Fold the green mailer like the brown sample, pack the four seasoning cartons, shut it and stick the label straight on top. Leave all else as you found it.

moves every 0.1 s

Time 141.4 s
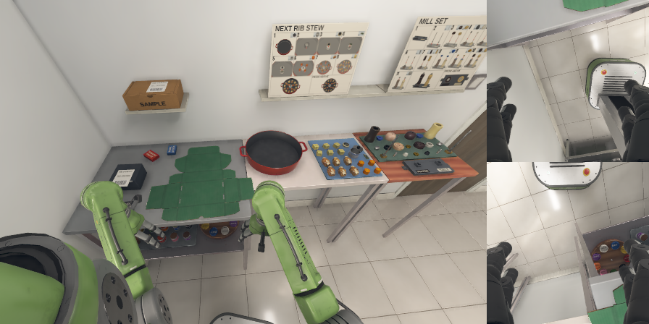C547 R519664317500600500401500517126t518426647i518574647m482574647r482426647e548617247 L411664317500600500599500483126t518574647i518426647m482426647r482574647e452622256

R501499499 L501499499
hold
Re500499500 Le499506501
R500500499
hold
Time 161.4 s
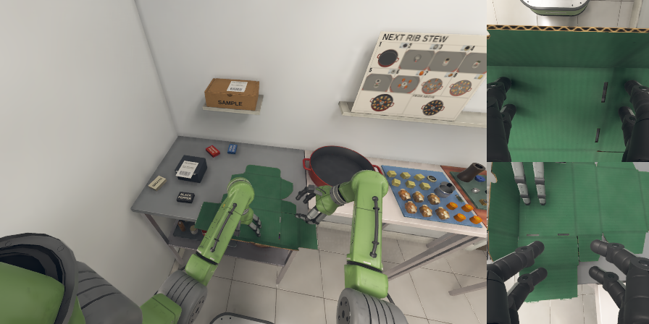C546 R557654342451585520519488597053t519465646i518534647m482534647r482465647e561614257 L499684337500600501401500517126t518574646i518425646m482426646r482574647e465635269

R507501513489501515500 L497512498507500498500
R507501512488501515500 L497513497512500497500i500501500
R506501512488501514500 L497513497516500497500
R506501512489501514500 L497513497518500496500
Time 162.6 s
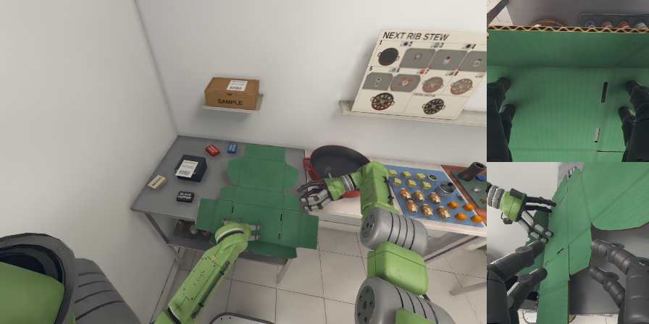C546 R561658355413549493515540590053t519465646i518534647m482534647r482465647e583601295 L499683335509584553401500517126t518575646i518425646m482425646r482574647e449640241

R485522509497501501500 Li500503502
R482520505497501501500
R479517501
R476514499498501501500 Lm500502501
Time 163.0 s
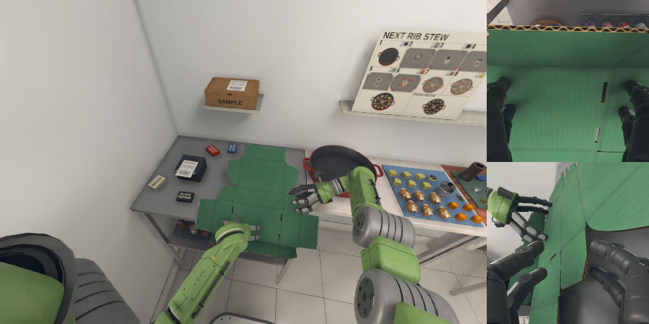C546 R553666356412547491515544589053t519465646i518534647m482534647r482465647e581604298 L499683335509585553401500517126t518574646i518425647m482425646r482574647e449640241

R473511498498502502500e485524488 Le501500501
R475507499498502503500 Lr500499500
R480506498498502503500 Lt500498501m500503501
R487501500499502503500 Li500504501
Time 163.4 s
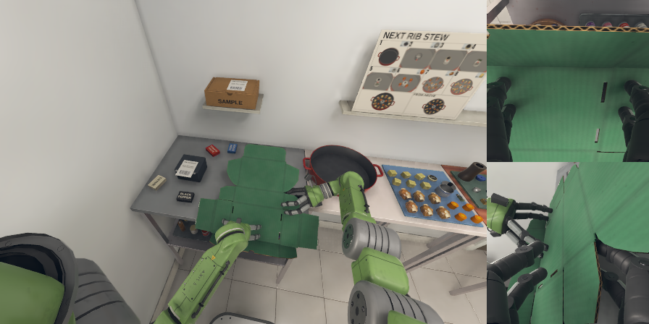C546 R545668355410544493516547587053t519465646i518534647m482534647r482465647e576611294 L499683335509585553401500517126t518574647i518425647m482425646r482574646e449640241

R492499499500501503500 L499509504498501500500
R496498500502500502500 L499509504494501501500
R499502502504498501500 L499508505489500501500t500497501
R501505504507496500500 L499508505485500502500
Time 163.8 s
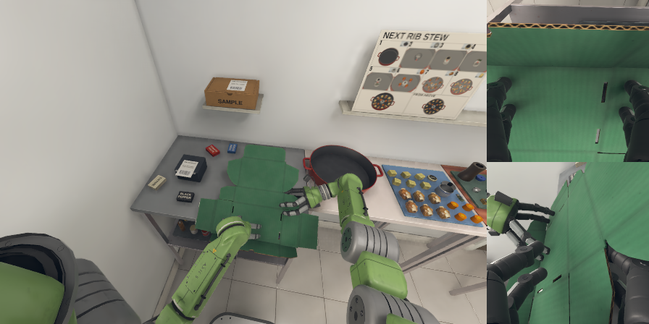C546 R543668355409542493513543589055t519465646i518537647m482534647r482465647e575612293 L499683336508589545401500517126t518574647i518426647m482426646r482575646e451640244

R502506504509495499500 L499509505483500503500
R501507502510495498500 L499509505482501503500r500498501
R500507500511496497500i500496499 L499510505481501503500
R500509498512497497500i500494499 L498511505480500504500t501500500i500499500m500503502r500497502
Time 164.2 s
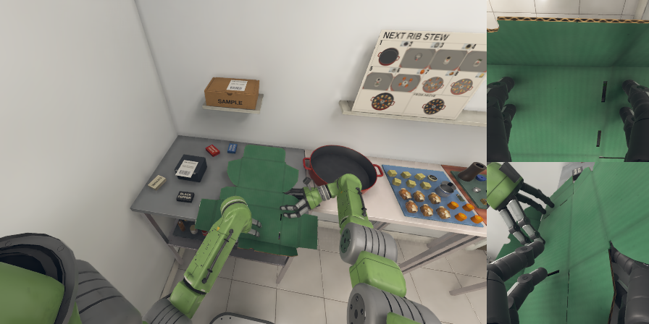C546 R544671355411546494509530595059t519465646i518541647m482534647r482465647e575614292 L499682336504597524401500517126t518572647i518429648m482426646r482575646e458638254

R499510496514498497500i500492499e497508491 L498512505480500504500t500502499i500498499e518500536
R498511494515499498500i500490499 L498513504481500503500
R497510491516500498500i500488499 L498514504484500503500i500498499r500497502
R496508488517500499500i500486499 L498515503488500502500m500504501
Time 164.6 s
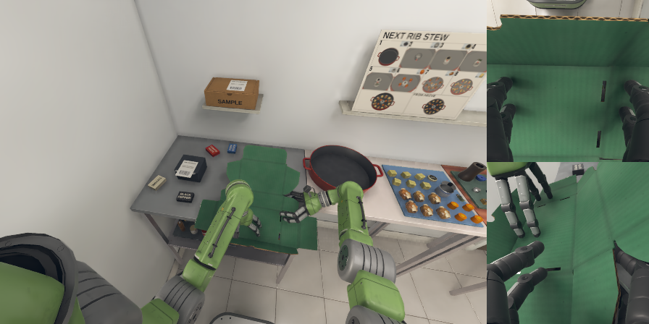C546 R544675352413548504509508599062t519465646i518543647m482534647r482465647e572619284 L499682336501600505402500518126t518574646i518427647m482425647r482575646e464636266

R495503486517500499500i500483498 L498514501i500499500
R495500485517499500500i500482498 Lr500496502
R496500485517498499500i500484498
R497502487517497499500i500485498 Lr500495502
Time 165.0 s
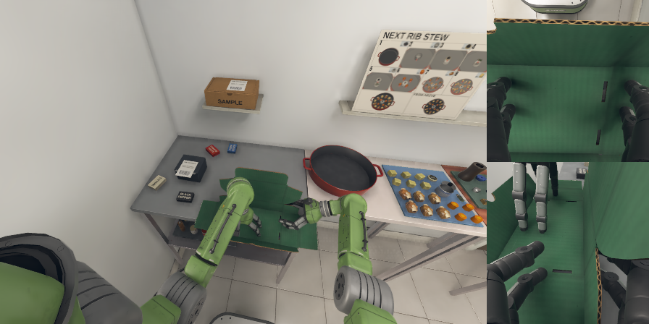C546 R543675346413547514507485599054t519465646i518535647m482534647r482465647e568627271 L499682337500600503402500518126t518574646i518426647m482425646r482575646e465635268

R497503489515497498500
R498503489511496498500 Lm500505502r500495502
R498503489506495498500
R498502491503496499500
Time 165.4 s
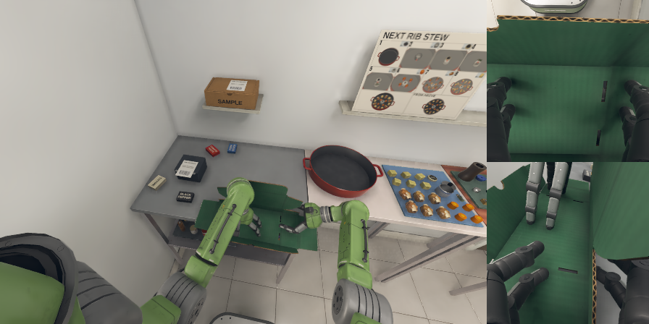C546 R542676343414548516502472596056t519465646i518537647m482538647r482468646e566630264 L499682337500600503402500518126t518574646i518426647m482425646r482575646e465635268

R498502493i500487497 Lm500506503r500494502
R498502498499499500500i500485497m500496499r500496501
R499501503496500500500m500494499r500495501
R501501509492502501500i500483497m500493499r500495501
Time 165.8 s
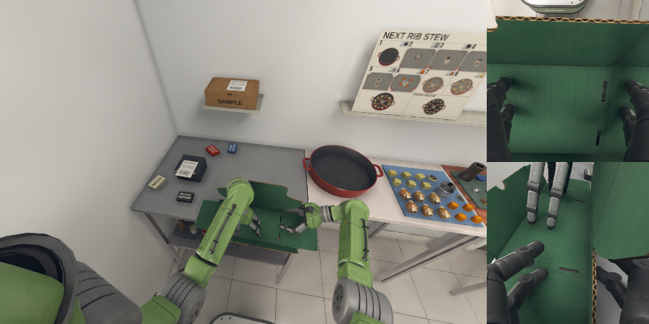C546 R543676344414548515503475597055t519465646i518536647m482537647r482466647e567629265 L499682337500600503402500518126t518574646i518426647m482425646r482575646e465635268

R504500516487505501500r500495500 Lr500493503
R507500521484507499500i500486497r500498500 Lm500507503
R510501523483507497500i500490497m500501500r500501500
R513504520485505493500i500494498
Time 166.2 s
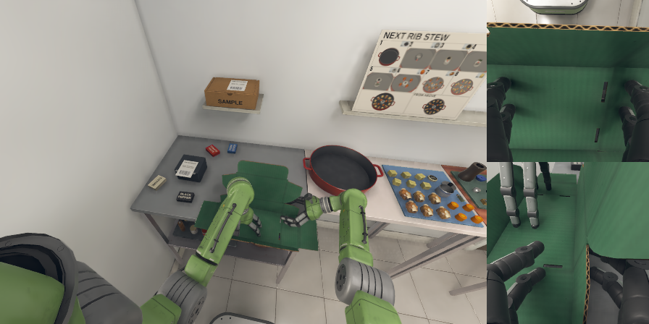C546 R546676351416553511511496599045t519465646i518526645m482533646r482463647e570625274 L499682337500600502402500518126t518574646i518425646m482425647r482575646e465635268

R517504517488504489500i500497499 Li500501500
R519503512491504485500i500500499 Lm500508503
R520501508495503482500i500502500 Lt500499501i500502501
R519500504497502480500i500504501 Li500502501m500508502r500493502
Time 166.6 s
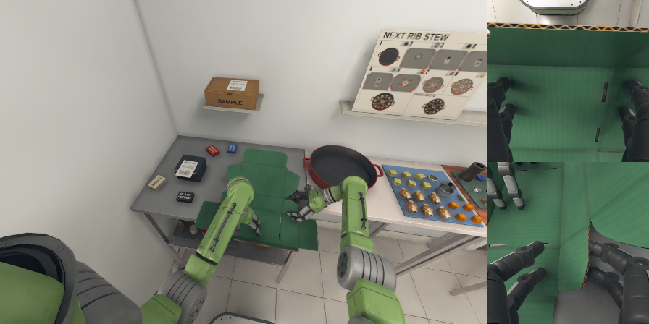C546 R554678356429570508515504599045t519465646i518527645m482534646r482464647e571620280 L499682337500600501402500518126t518575646i518425646m482425647r482575646e465635269

R517500502498501480500i500505501
R513501501498501480500i500506501
R509502500498500480500i500506501 Lm500508503r500492503
R505503498498500481500 Lt500498501
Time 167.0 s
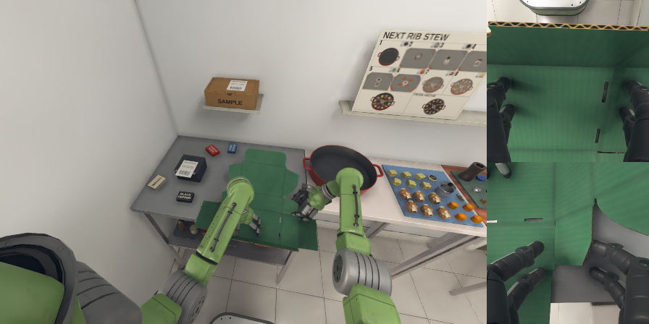C546 R560679355452587507517502599052t519465646i518533646m482535646r482464647e568620279 L499682337500600501402500518126t518575646i518426646m482425646r482575646e465635269

R504503497498499481500 Li500502501
R504502498499499483500 Lm500509503
R503502499499500487500
R501502500499500492500 Lt500498501r500492503
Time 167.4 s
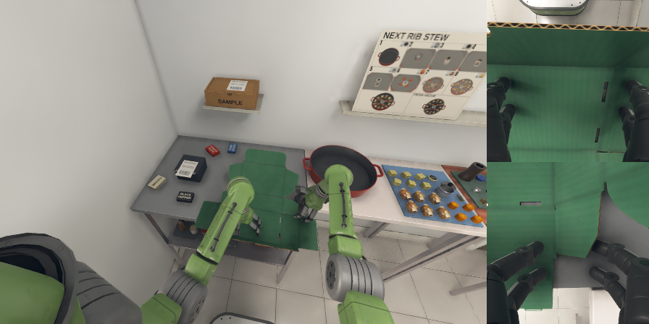C546 R562680354471596505517500599053t519465646i518534646m482535646r482465647e563621277 L499682337500600501402500518126t518575647i518425646m482425646r482574646e465635269

R500501501
Li500503501m500509504
hold
Lt500497501
hold
Rr500501499 Lr500492503
R499501501
Lm500510503
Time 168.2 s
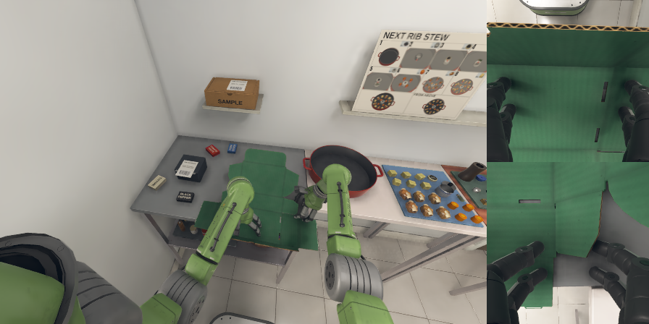C546 R563680354473596505517500599053t519465646i518534646m482535646r482466646e563621277 L499682337500600501402500518126t519574647i518425646m482425647r482574646e465635269

R499501501r500499500
hold
Li500504502
Rr500499501
R499500501497500499500 Lt500496501
R498500501493500498500 Lr500492504
R497499501487501497500
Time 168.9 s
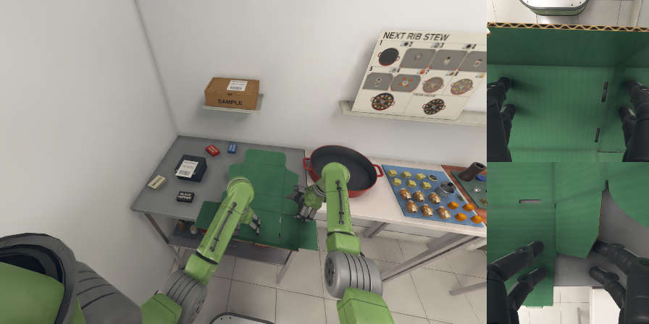C546 R562680354474597501517504599053t519465646i518534646m482535646r482465647e563619279 L499682337500600501402500518126t519574646i518426647m482426646r482574647e465635269

R497499499484501496500
R496498494487500496500 Lr500492503
R495499486493500497500
R492501476501500497500 Lt499496501
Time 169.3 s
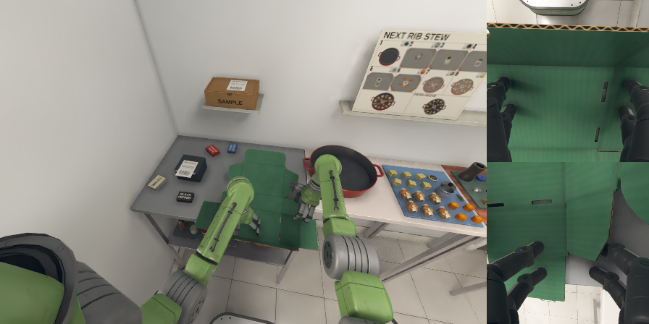C546 R561679351478596485518519596053t519465646i518534646m482535646r482465647e562614285 L499682337500600501402500518126t519574646i518425646m482426646r482574647e465635269

R490501470507500498500 Lr500492502
R485501468510500499500 Li500505502
R481500470511500500500
R476497477509500503500i500497500 Lt499496502m500510504
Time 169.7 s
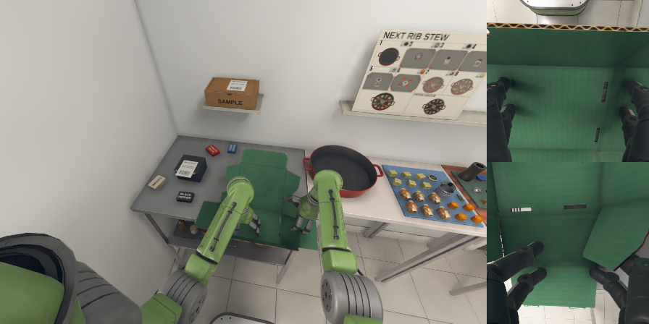C546 R556679339480598498519506598056t519465646i518538646m482535646r482465647e558622265 L499682337500600501402500518126t518574646i518425646m482426646r482574646e465635269

R473495484507500505500i500496500
R471494494505500507500
R470495501503500508500i500494500
R472497510502499507500
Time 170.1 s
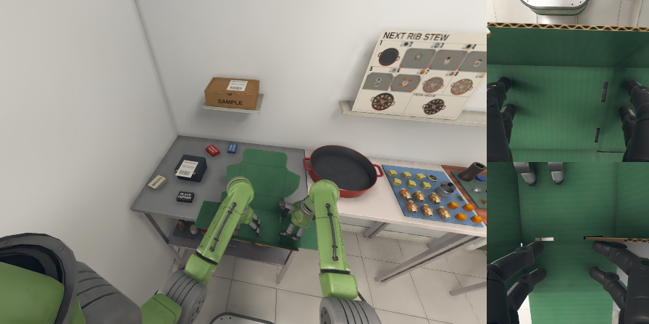C546 R545676336472596506519500598055t519465646i518536646m482535646r482465647e555624256 L499682337500600501402500518126t518574646i518426647m482426647r482574646e465635269

R475500515501499506500 Lt500496502
R480503519501500505500 Li500505502m500510503
R486504520
R491506519500500502500e500503517 Le499502498
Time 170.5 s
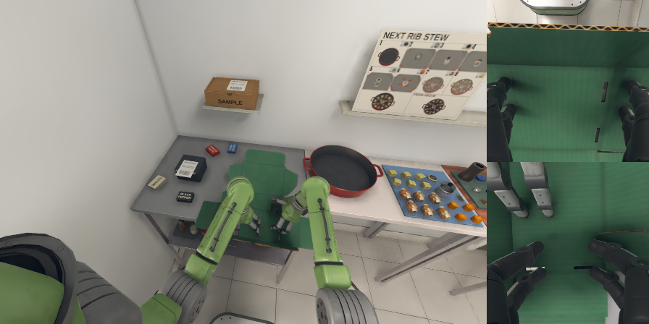C546 R536677342466594507519500598050t519465646i518531646m482535646r482465647e554623261 L499682337500600501402500518126t518574647i518426647m482426647r482574646e465635269

R495506517i500502500
R498505514i500503501 Lr500491503
R499503509i500504501
R501501499m500502501
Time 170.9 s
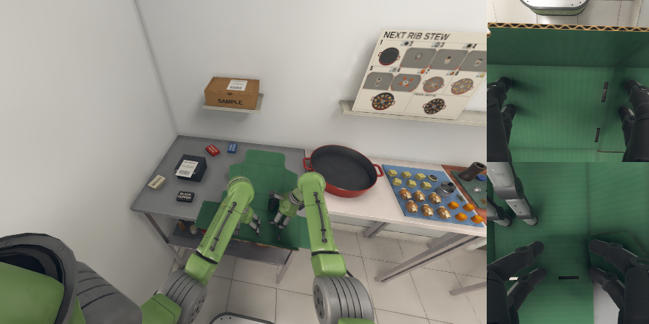C546 R535678347465593507519500598052t519465646i518533647m482532646r482465647e554623267 L499682337500600501402500518126t518574647i518426647m482426647r482574647e465634269

R504499488500500499500i500502500
R509496477500500498500m500503501 Lr500492503
R516494470500500497500m500501500 Li500505501
R526496469499500496500i500501499
